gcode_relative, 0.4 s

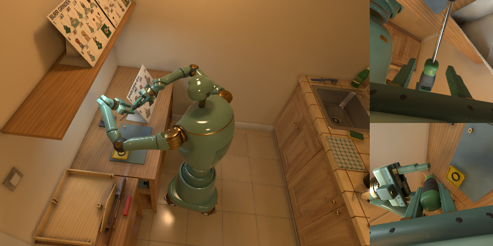R 493 180 1085, 23 77 -59, -18 -56 -81, 29. L 508 225 1059, -22 -72 -66, 96 -29 0, 60. Camera -415 776 2195, 40 -50 -77, -72 -69 7

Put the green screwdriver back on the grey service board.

T1 G91 G1 X0.0 Y0.0 Z0.0 A0.0 B0.0 C0.0 S0.0
T2 G91 G1 X-0.3 Y-0.1 Z-0.7 A0.0 B0.0 C0.0 S19.9
